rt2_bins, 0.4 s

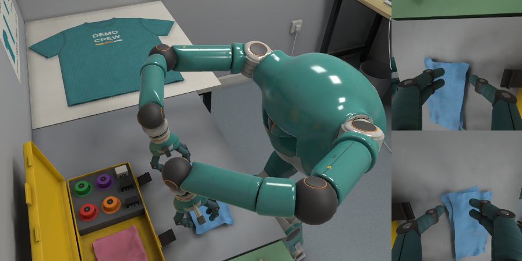R 502 -80 833, -23 4 -97, -96 14 23, 46, tips 0 -32 145, 12 31 147, -12 31 147. L 525 128 833, -24 4 -97, 96 -13 -24, 45, tips 0 32 146, 12 -30 146, -12 -30 147. Base. Camera 789 584 1689, -35 -63 -70, -88 48 0

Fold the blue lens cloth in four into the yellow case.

0 130 134 141 127 104 157 162 128 128 128 128 128 128 128 128 128 110 124 140 127 105 157 163 128 128 128 128 128 128 128 128 128 128 128 128
